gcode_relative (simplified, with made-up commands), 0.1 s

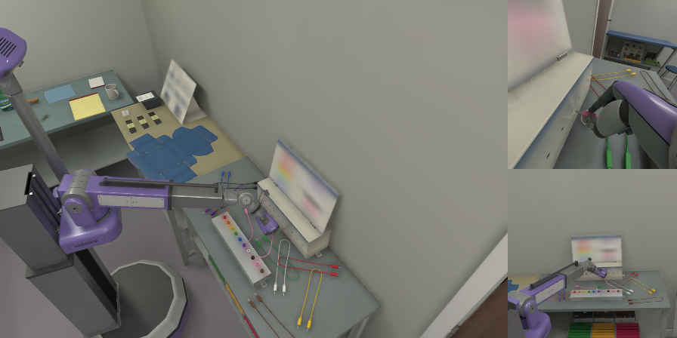R 817 -250 79, 48 8 -87, 17 -99 0, 0, tips 16 44 121, 17 65 123, 7 33 70, -8 29 64, -17 31 56. Base. Camera 440 -1114 1392, 21 68 -70, 95 -32 -3

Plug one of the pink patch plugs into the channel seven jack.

G91 G1 X1.3 Y0.6 Z-0.6
